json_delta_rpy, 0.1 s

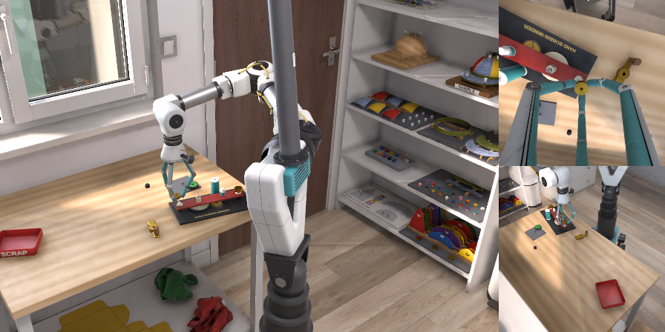R 482 -189 858, 0 0 -100, 73 68 0, 23, tips 0 -19 199, 15 8 199, -16 9 200. Base. Camera -387 1155 1854, 36 -80 -49, -91 -41 1

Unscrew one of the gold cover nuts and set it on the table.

{"arm": {"position": {"x": 16.2, "y": 15.8, "z": -3.8}, "grip": 0.05}}
